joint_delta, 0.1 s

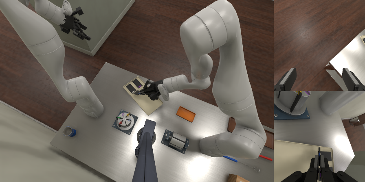R joints 65 46 34 139 68 -72 45, 223 85 925, -17 75 -64, 41 65 64, 3. L joints -38 19 17 112 -43 67 126, 412 489 1067, 37 -44 -82, -74 -67 2, 85. Camera -102 19 1644, 40 13 -91, 31 -95 0

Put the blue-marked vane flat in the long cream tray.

R496503499499501497503497 L500500500500500500500500
